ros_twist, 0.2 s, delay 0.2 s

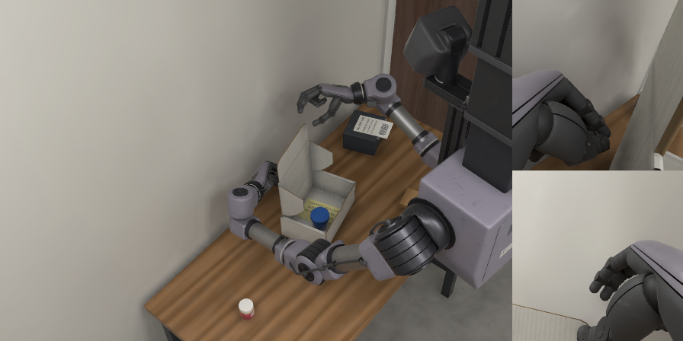R 605 -30 327, 17 80 -58, 74 29 61, 40, tips 15 19 124, 23 74 125, 5 74 126, -11 40 66, -27 38 59. L 601 64 137, -27 -77 -58, -89 43 -16, 0, tips 15 -42 124, 21 -52 126, 5 -50 125, -11 -41 59, -27 -38 54. Base. Camera -438 903 1702, 54 -38 -75, -64 -76 -8

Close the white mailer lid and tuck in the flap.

right_twist: {linear: {x: -0.026, y: 0.065, z: -0.078}, angular: {x: 0.00, y: 0.00, z: 0.00}}
right_gripper: {position: 0.026}
right_thumb: {thumb_x: 0.000, thumb_y: 0.007, thumb_z: 0.000}
right_index: {index_x: -0.002, index_y: -0.017, index_z: 0.000}
right_middle: {middle_x: 0.000, middle_y: -0.021, middle_z: 0.000}
right_ring: {ring_x: 0.000, ring_y: 0.000, ring_z: 0.000}
right_little: {little_x: 0.000, little_y: 0.000, little_z: 0.000}
left_twist: {linear: {x: -0.026, y: -0.008, z: 0.002}, angular: {x: 0.00, y: 0.00, z: 0.00}}
left_gripper: {position: 0.000}
left_thumb: {thumb_x: 0.000, thumb_y: 0.000, thumb_z: 0.000}
left_index: {index_x: 0.000, index_y: 0.000, index_z: 0.000}
left_middle: {middle_x: 0.000, middle_y: 0.000, middle_z: 0.000}
left_ring: {ring_x: 0.000, ring_y: 0.000, ring_z: 0.000}
left_little: {little_x: 0.000, little_y: 0.000, little_z: 0.000}
cmd_vel: {linear: {x: 0.000, y: 0.000}, angular: {z: 0.00}}
